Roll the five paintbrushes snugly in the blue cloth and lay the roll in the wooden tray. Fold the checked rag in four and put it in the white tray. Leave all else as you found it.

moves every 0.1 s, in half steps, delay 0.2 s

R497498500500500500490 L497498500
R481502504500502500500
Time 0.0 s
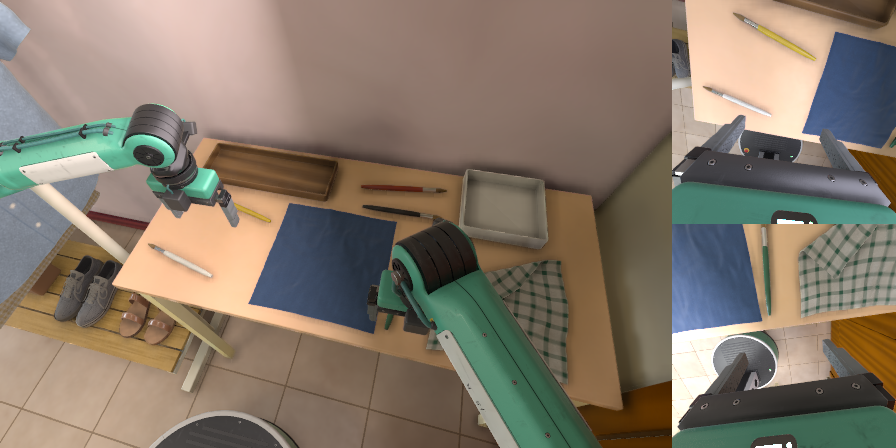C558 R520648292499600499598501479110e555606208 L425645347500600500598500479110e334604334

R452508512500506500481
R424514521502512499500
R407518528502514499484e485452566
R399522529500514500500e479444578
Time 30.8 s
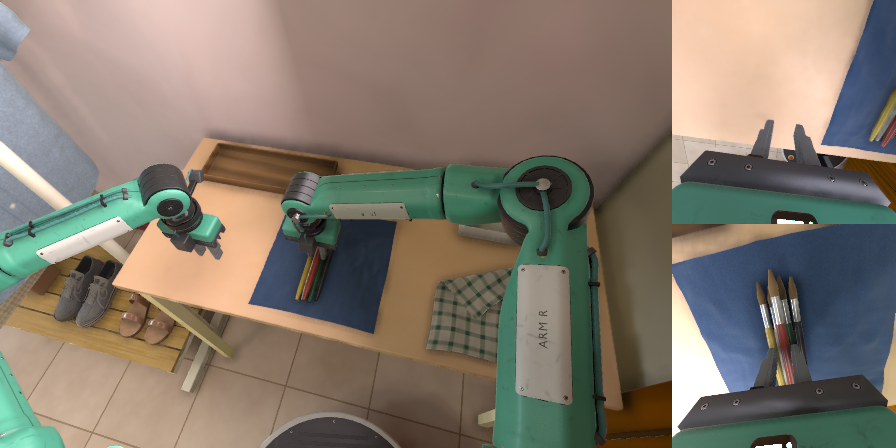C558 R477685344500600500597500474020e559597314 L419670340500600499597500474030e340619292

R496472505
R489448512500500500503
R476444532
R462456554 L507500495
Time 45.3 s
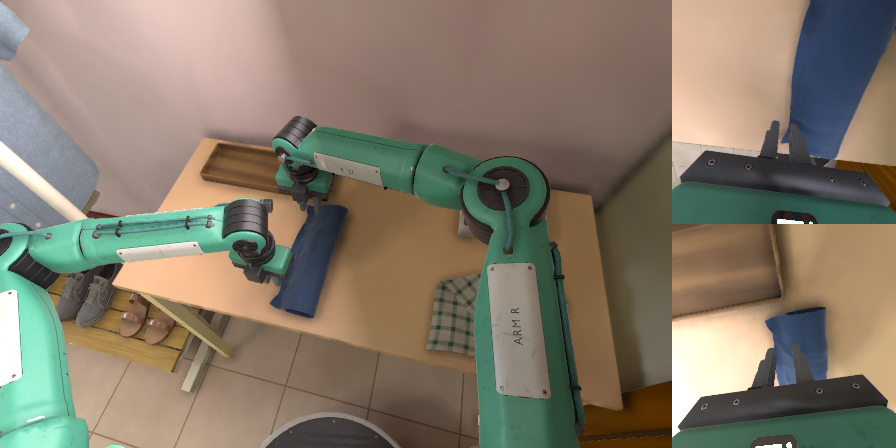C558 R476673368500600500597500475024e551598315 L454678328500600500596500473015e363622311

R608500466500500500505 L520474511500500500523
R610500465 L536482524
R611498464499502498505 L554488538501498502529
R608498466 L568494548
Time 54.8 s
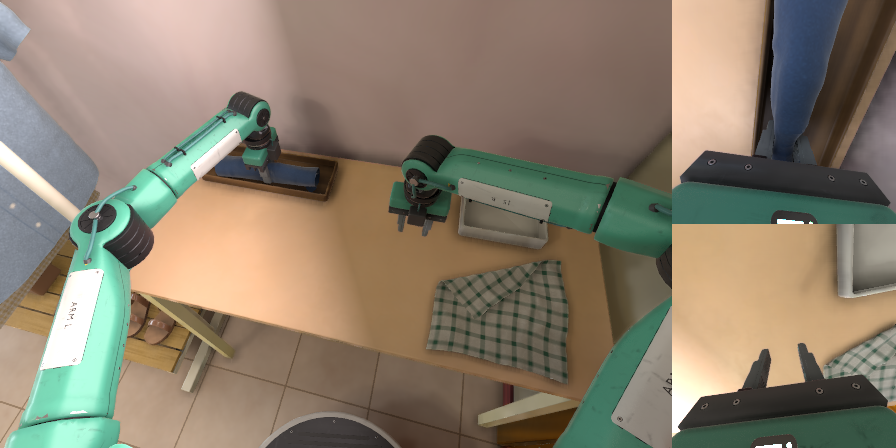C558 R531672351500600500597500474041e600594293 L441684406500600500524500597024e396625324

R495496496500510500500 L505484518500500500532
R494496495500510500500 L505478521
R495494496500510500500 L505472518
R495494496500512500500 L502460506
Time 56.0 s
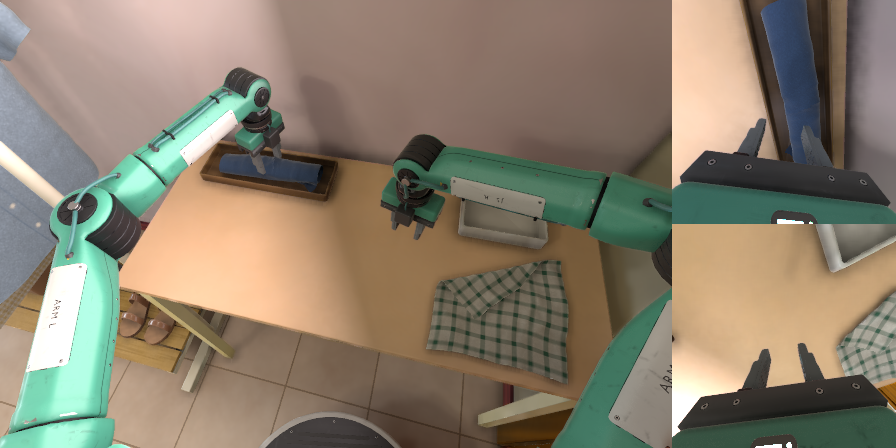C558 R527670350500600500585500447041e598591294 L446667401500600501561500579053e395616323

R492494496500516500500 L517496437497574500500e473500492
R492496496500514500500 L518498439499574498500e477502494
R492496496502514499500 L518496439500574500496
R492494496502514499500 L517496437500574500500
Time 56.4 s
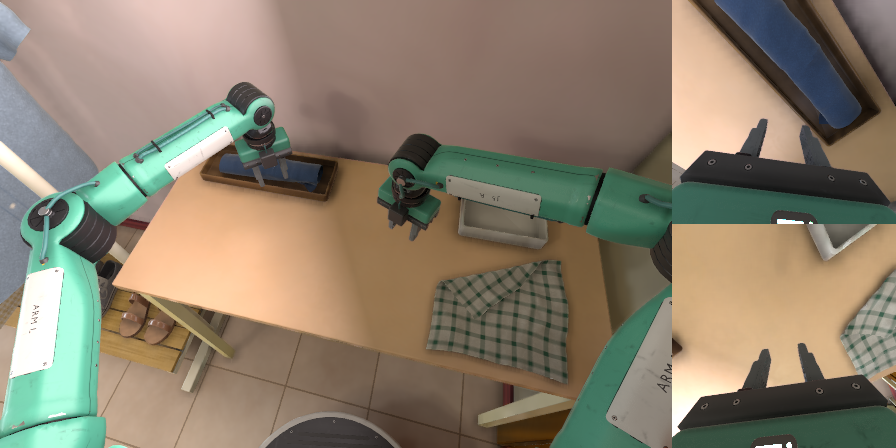C558 R525669349500600500578500437041e596589294 L450667387500600500595500532049e385616321

R492494496500512500500 L516498435500574500500
R495496496501510502500 L515498438497572500500e484504494
R495498496501510502500 L518496439497574500496e491500497
R496498498500508500500 L518496441500572500500e489498495
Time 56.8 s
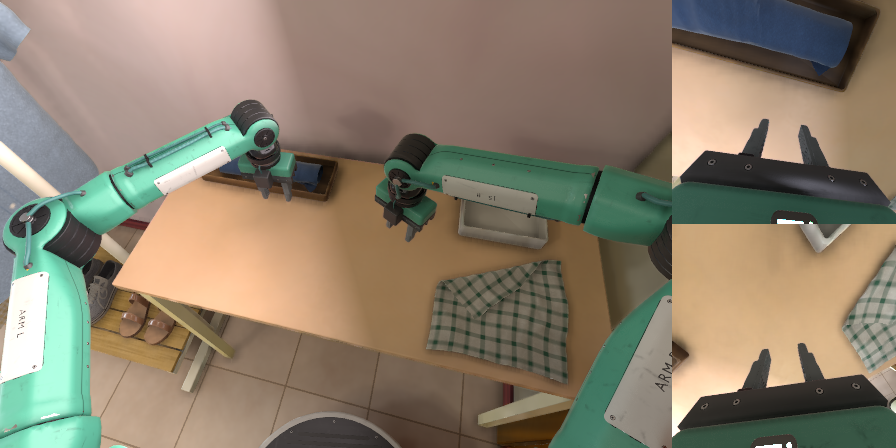C558 R523668348501600500571500430041e595588295 L454667374500600501597500476045e379616319

R496498498500508500500 L516496445500564500500
R498496497500506500500 L510496459500548500500
R498496497500504500500 L506496474499530498500
L502498486497514500500
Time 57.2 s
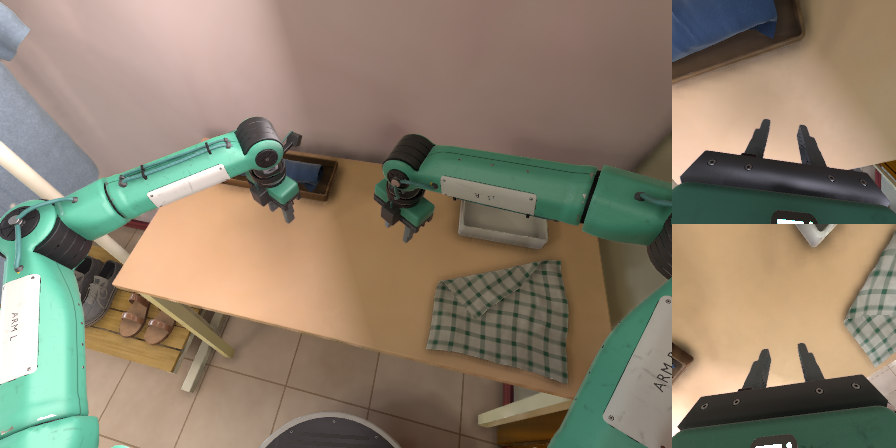C558 R522668348500600500566500425041e595588295 L458666362500600500573500431041e376616317

R499498498
L500500497500500500500
hold
hold
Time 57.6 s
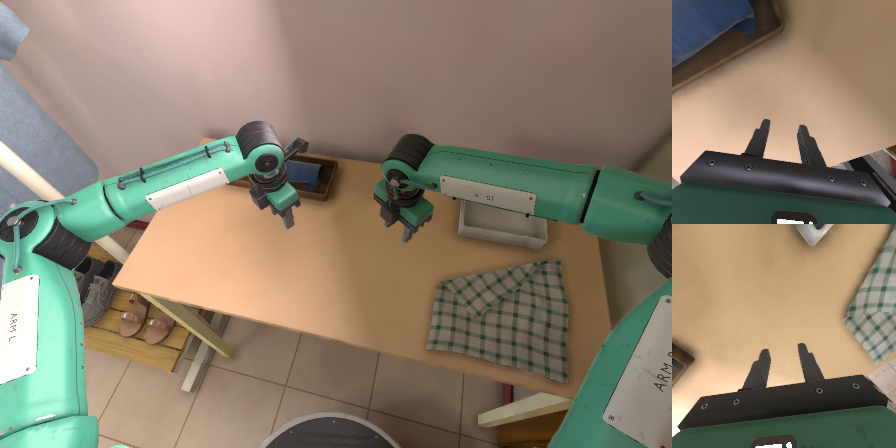C558 R522668348500600500565500424041e594588295 L458666360500600499565499424041e375616317

hold
B501502497
B502507490
B504514479
B507521467
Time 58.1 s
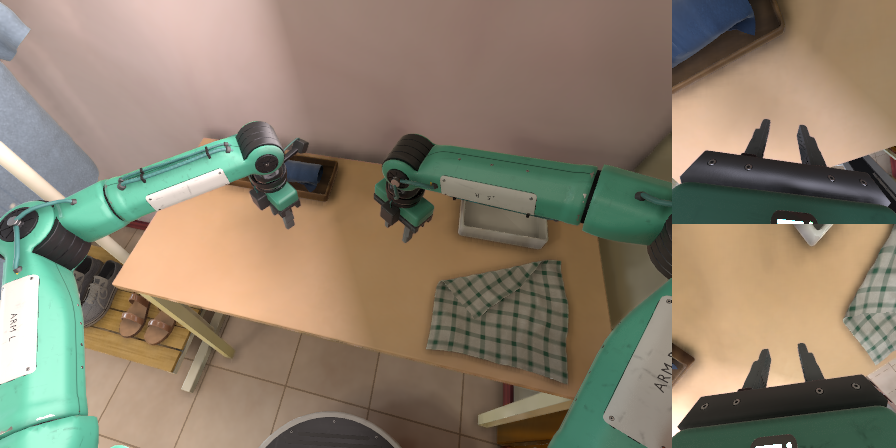C558 R523668348500600500565500424041e594588295 L458666360500600500565500424041e375616317

B510528456
B512534447
B514539439
B516543434
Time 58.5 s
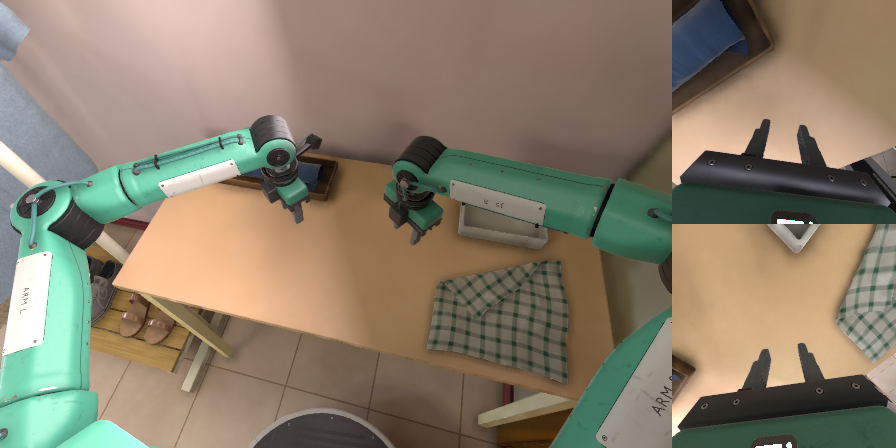C558 R528668346500600500558500418041e594588287 L465666364500600500558500418041e378616330

B518547428
B518548425
B519549423
B519549422
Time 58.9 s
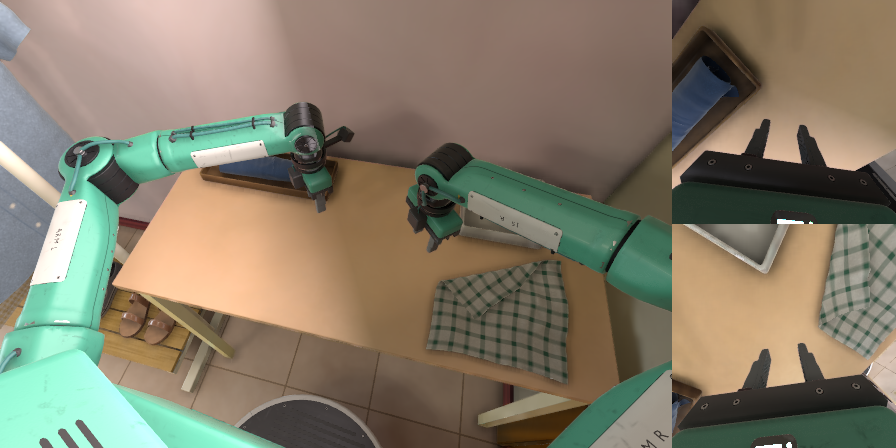C558 R537668342500600500540500408041e590588270 L479666372500600500540500409041e387617355

B518548424
B517545429
B516543433
B514539439
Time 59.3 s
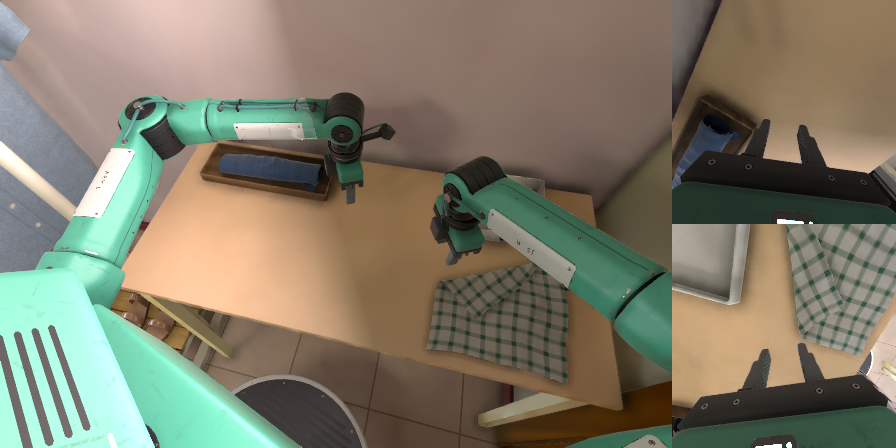C558 R547668334500600500518500402041e582588252 L497666377500600499518499402041e404616382

B511533450
B510527458
B507520468
B504513479
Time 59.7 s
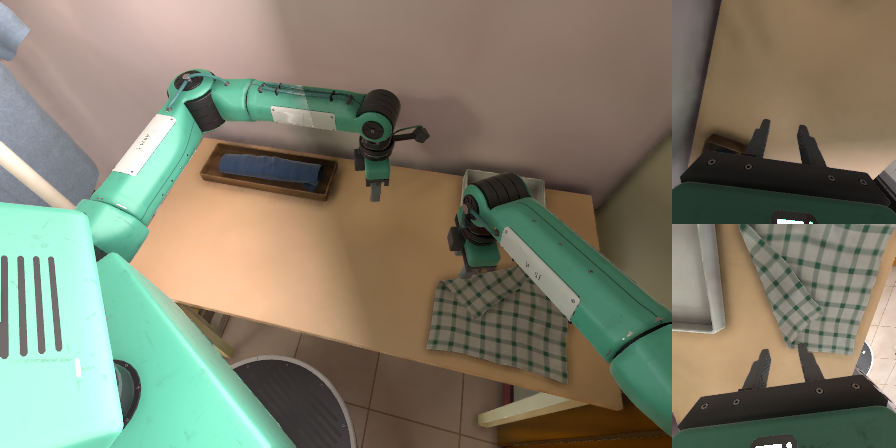C558 R553668327500600500499500400041e572588239 L512666378500600499499499400041e422616400

B502506490
hold
hold
hold
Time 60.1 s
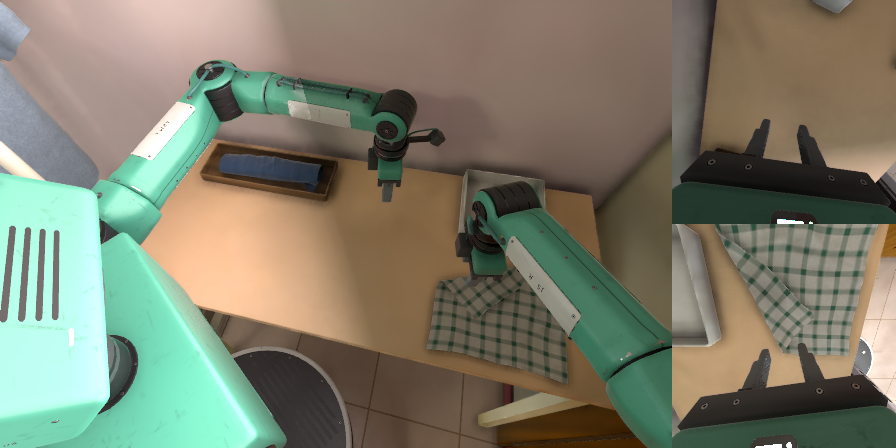C558 R555668324500600500492500400041e568588234 L518666377500600499492499400041e429616406

hold
R515502480500502500500 L505500472500502500500
R534504457500506500500 L514502439500504500500
R550506436500508500500 L521504412500506500500
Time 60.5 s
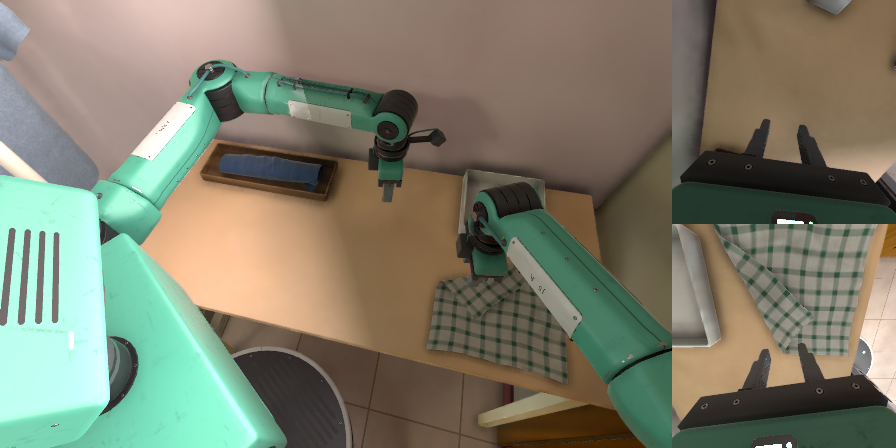C558 R555668323500600500492500400041e568588235 L518666377500600500492500400041e429616406

R559508427500508500500e508514431 L524506398500506500500
R561510423500508500500e505514426 L527506391500506500500
R561510423500508500500e503518427 L527506391500506500500e571498458
R561508423500510500500e501520428 L527506391500506500500e567498453
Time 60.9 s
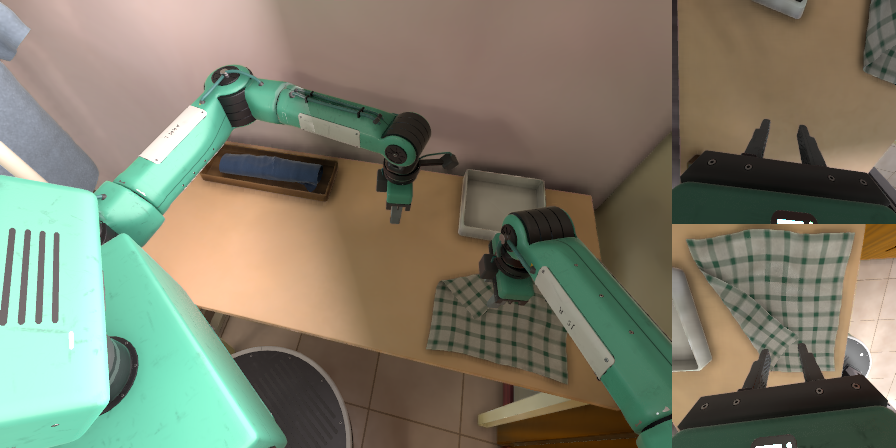C558 R565670311500600500487500401041e570590221 L523668360500600499489499401041e439617401

R559508424499510498500e499522432 L525506392499506498500e567502449
R558510426499508498500e495522437 L524506395499506498500
R556510429499508498500e493520441 L526506394500508500500
R546506444500508500500e495518457 L525506392500508500500
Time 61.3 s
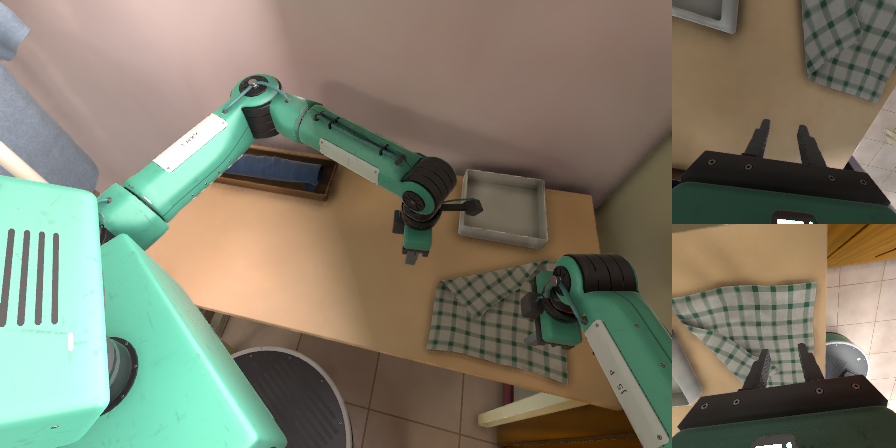C558 R579672294500600500480500402041e570594204 L529669336500600500484500401041e454617391

R530502462e496510473 L525506392499506498500
R513500481499502498500 L524506395499506498500
L523506404499506498500
L517504423
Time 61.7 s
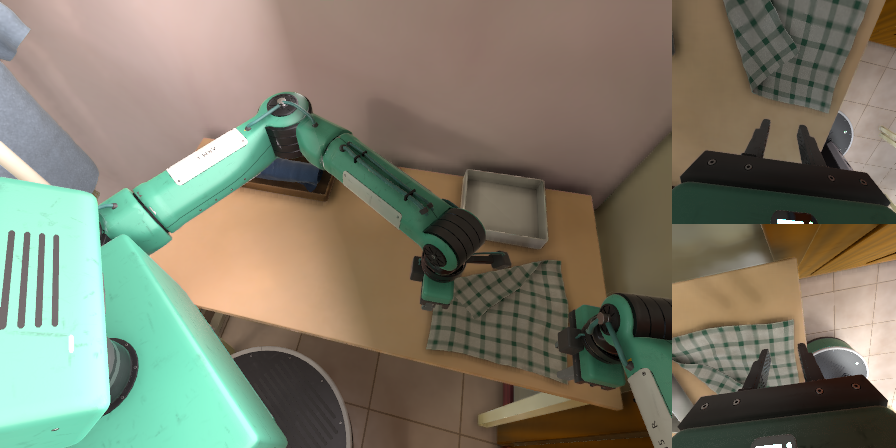C558 R589674282499600501476500403041e569598193 L535671312500600500479500402041e469617377

L512502448500504500500
L503500473
hold
hold
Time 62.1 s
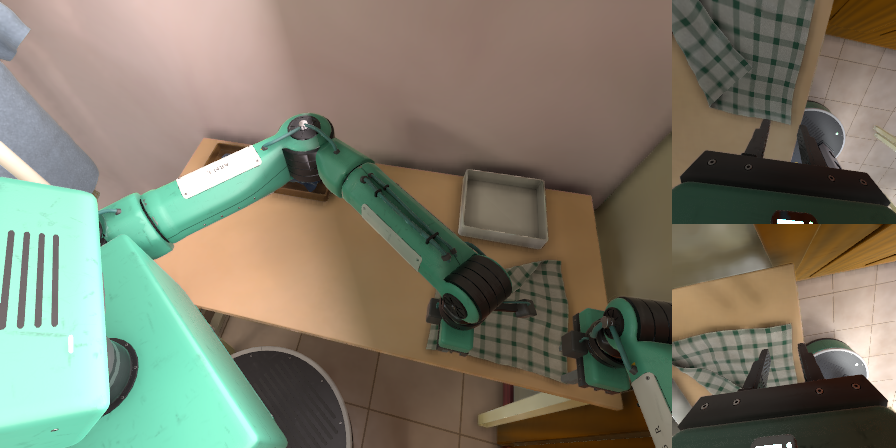C558 R590674281500600500475500403041e568598193 L540673295499600500475500403041e478619364

L498498501
R497502500500502500500 L498502501500498497500
R498526497503514500500e505530494 L498526504503486498500
R498552494506524498500e506544488 L497552507504474499500
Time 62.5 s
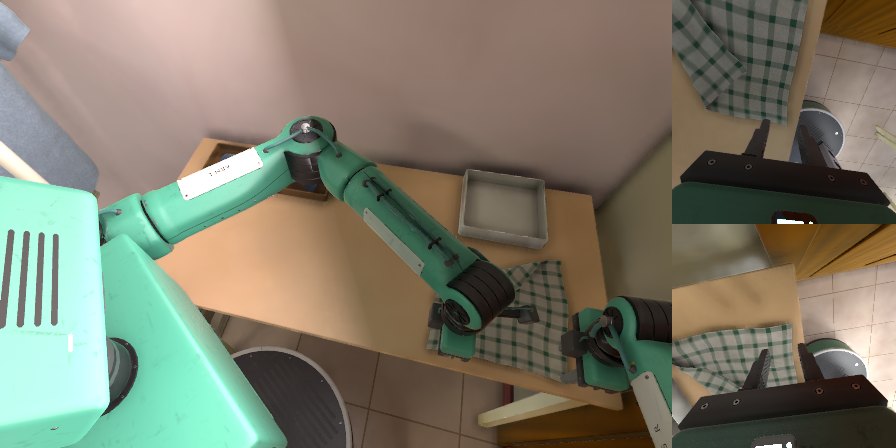C558 R590674281500600500475500403041e568598193 L540673294499600500475500403041e478619363

R499560496 L498560504504482499500
R499550498502506499500 L497550502502494499500
R497536500 L496536501e502516496
R497522500 L497522502
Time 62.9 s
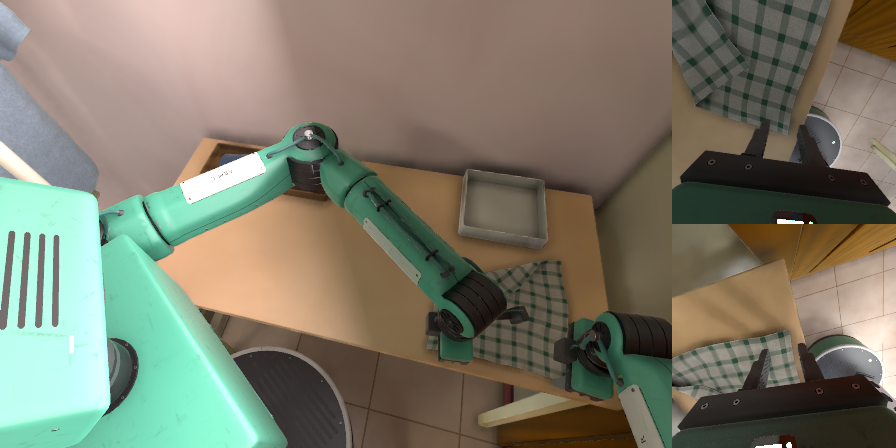C558 R590684280501600502464503407041e569604192 L540682295500600503487503401041e478623363

R497510500 L497512500
hold
hold
R498504504500500500491 L498504504500500500491
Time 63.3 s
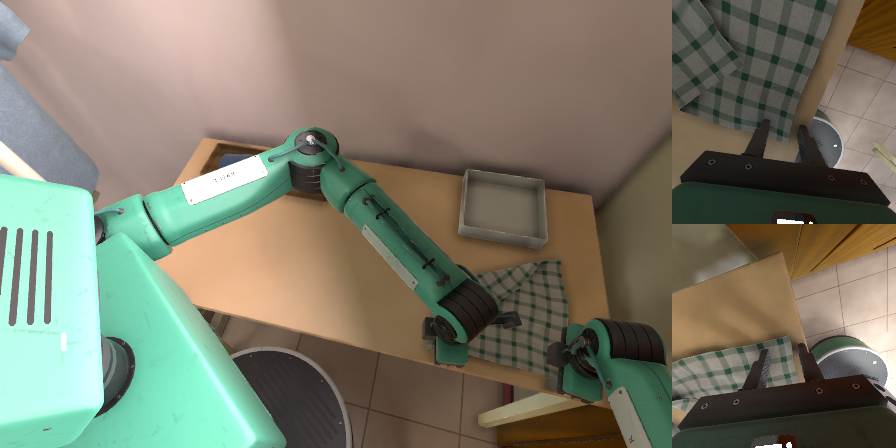C558 R590689280501600503463503407040e570605193 L540687295501600503488503401041e478625363

R500504507502500499483 L499504508500500500483
R501504512 L500504510
R501504509503500500492 L500504510500500500492
R502504510504500499500 L499504513503500500500
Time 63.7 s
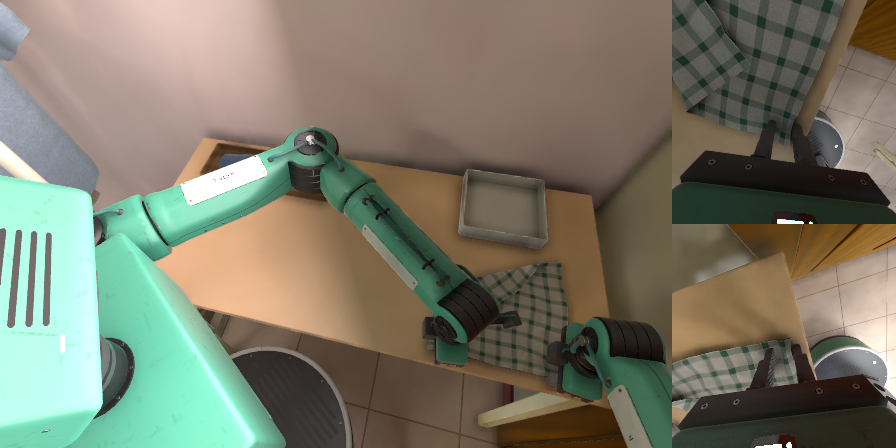C558 R590689281502600503464503407024e570605193 L540687296501600504488504401024e478625363

R501504509503500498494 L498504511504500499494
R501504509504500499500 L500504510504500499500
R501504509506500498495 L500504510504500499495
R502502510508500497495 L499504513509500499500
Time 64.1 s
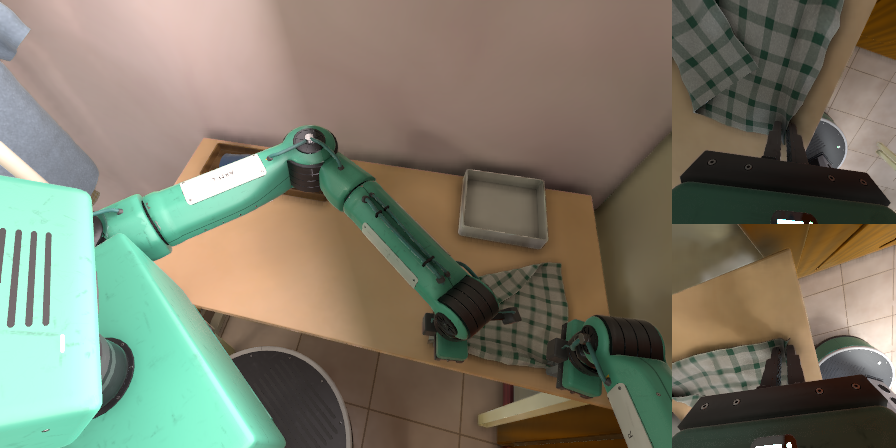C558 R591689283502600505464505407009e570606194 L540687298501600505488505401009e478624364

R501500509509500496500 L498502511512500499500
hold
hold
L498502504500500500490
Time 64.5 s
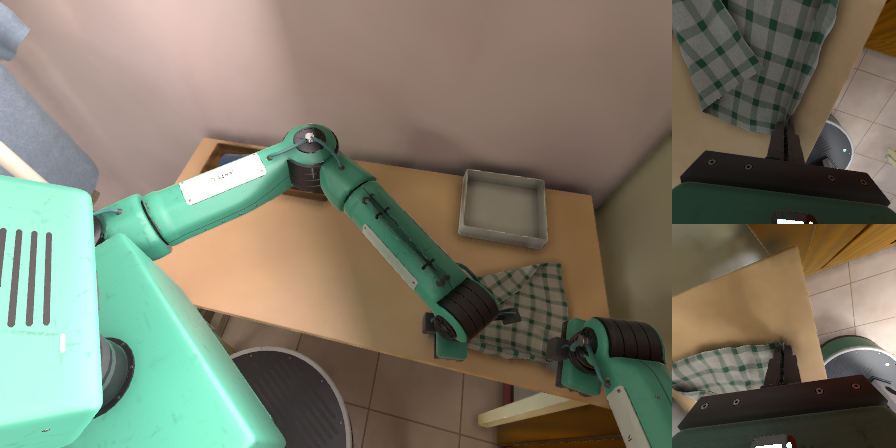C558 R591689284504599510464511407003e570606192 L541687299501599511488511401003e479623363

hold
hold
hold
R501470504494500502500 L499470506493500500500
R500436507486500505500 L499436508484500501500
